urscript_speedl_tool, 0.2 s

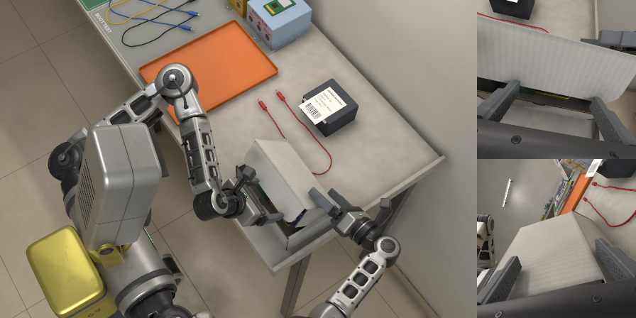R 210 1329 620, -63 9 77, 53 77 34, 105. L 63 1309 596, 61 69 38, 53 0 -85, 100. Base. Camera 1450, 0 88 48, 100 0 0

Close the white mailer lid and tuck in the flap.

speedl(in_tool([-0.006, 0.001, 0.004, -0.03, -0.07, -0.11]), a=5) # right
rq_move(13) # right
speedl(in_tool([0.008, 0.003, 0.007, -0.01, -0.10, 0.00]), a=5) # left
rq_move(24) # left
set_base([0.000, 0.000, 0.00])
